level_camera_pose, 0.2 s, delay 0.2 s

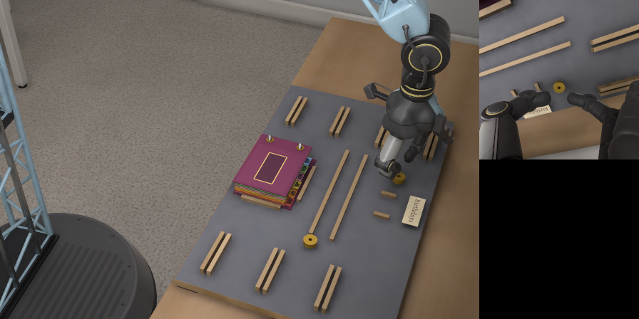R 309 936 1013, 0 100 0, 69 0 73, 27, tips 0 -26 157, 30 125 157, 0 24 160, -30 122 160. Camera 1002, -1 67 74, 100 1 0
R577734503500600500569500573027t500500500i500500500m500500500r500500500

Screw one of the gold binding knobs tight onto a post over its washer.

R577736503500600500569500573027r500504496
